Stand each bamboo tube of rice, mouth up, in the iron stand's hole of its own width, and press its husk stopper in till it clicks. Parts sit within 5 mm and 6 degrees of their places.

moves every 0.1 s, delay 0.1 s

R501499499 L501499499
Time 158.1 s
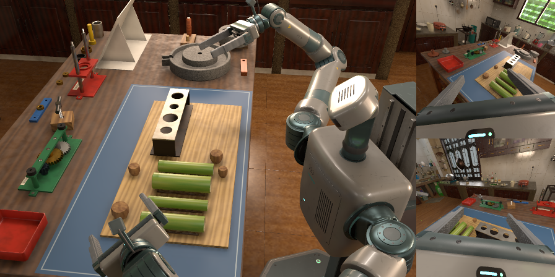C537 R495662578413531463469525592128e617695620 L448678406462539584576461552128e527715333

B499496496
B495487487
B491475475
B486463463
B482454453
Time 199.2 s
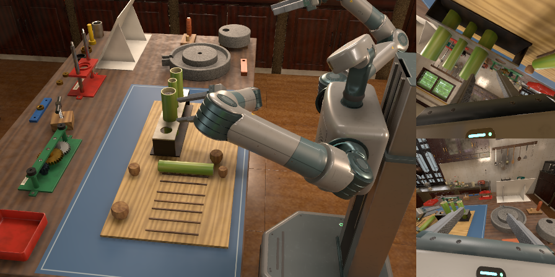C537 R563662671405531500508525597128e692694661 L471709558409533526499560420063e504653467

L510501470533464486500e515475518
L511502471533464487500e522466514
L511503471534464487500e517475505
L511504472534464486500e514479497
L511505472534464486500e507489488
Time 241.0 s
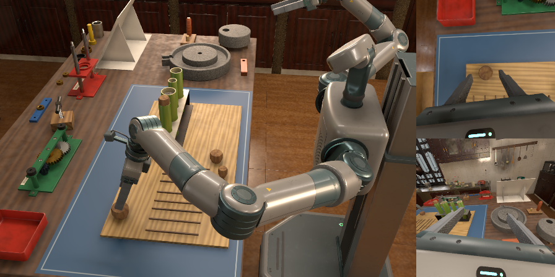C537 R563661670405531500508525597128e692694661 L432728470464593500500500600078e514676408

L499508500
L497518500
L495529500
L495532499
L496529499
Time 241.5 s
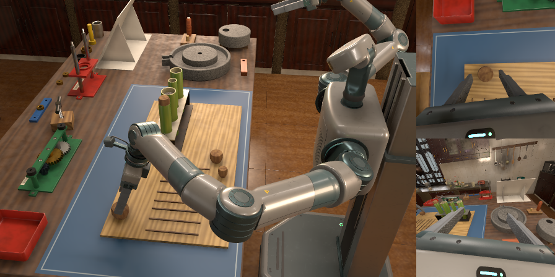C537 R563661670405531500508525597128e692694661 L431735470464593500500500600078e513679408

L498522499
L499513500
hold
hold
hold
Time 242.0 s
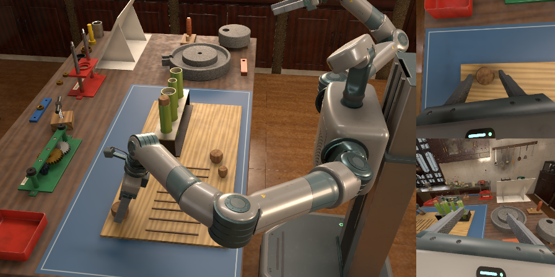C537 R563661670405531500508525597128e692694661 L430743470464593500500500600078e512683408

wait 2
L501499500500500500460
L501499500500500500460
L501499499500500500460
L501499499500500500490
L501499499500500500490
L501499500500500500490
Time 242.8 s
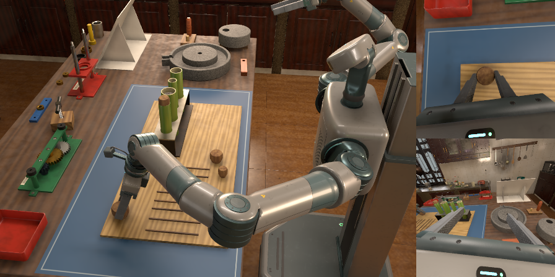C537 R563661670405531500508525597128e692694661 L430743470464593500500500600051e512683408

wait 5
L500490499
L500480499
L501462501
L503449505e501475510
L506439516500501500500e499469517
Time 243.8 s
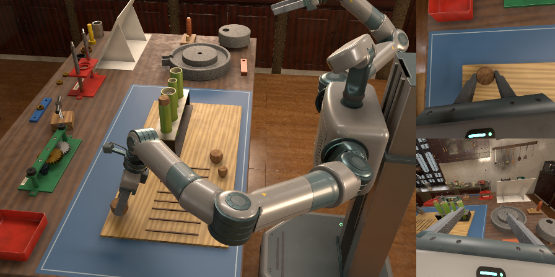C537 R563661670405531500508525597128e692694661 L429737470464593500500500600051e512681409

L510437528500503500500e497466523
L513441540500506500500
L516447548500510500500
L518453554500514500500
L519456558500516500500
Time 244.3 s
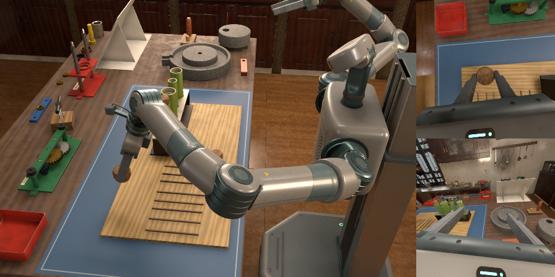C537 R563662670405531500508525597128e692694661 L433712483464593502506500600051e511668418

L519460561500517500500
L520463563500517500500
L521467565500517500500e495479541
L522470566501517500500
L522473567501518500500
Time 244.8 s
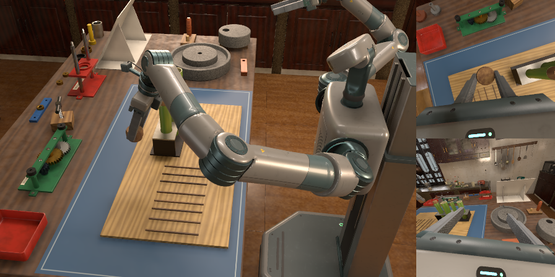C537 R563662670405531500508525597128e692694661 L442695510466594510531501595051e508658434

L523477568501518500500
L523482569501517500500
L523486569501516500500
L523490570500513500500
L523495569500509500500
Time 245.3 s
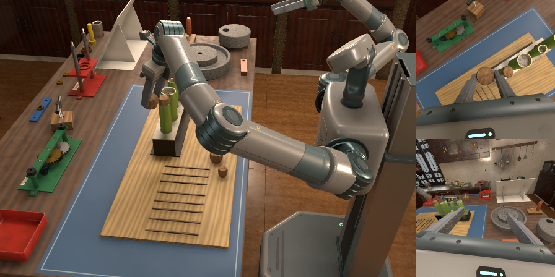C537 R563662670405531500508525597128e692694661 L451686540470594519554500584051e506652455

L523502567
L521509562501502501500
L516515548
L512517534
L507513517
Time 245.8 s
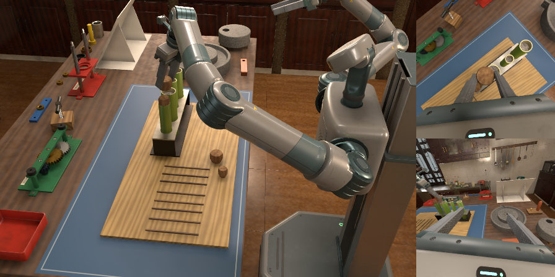C537 R563662671405531500508525597128e692694661 L460687568472594521561501580051e506651477

hold
hold
L501499499
hold
hold
L501502499e501499501
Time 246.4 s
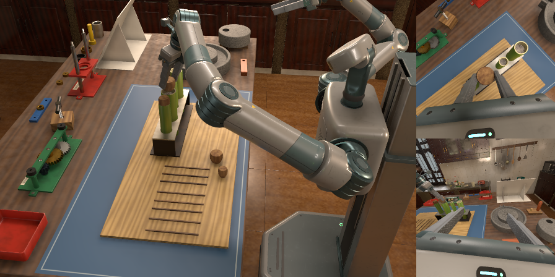C537 R563662670405531500508525597128e692694661 L462691573472593522561500579051e505652480

L501505499
L501507499
L500508499
L500510498500500499500
L501512498
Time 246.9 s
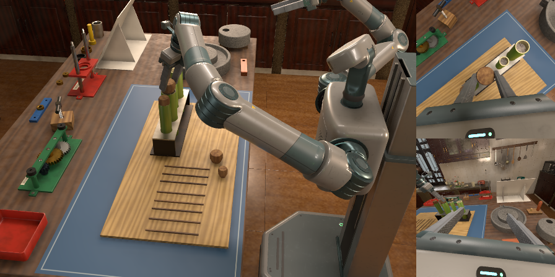C537 R563662670405531500508525597128e692694661 L462694573472593522561500579051e505652480

L501514498
L501516499
L501516499
L501519499
L500520499
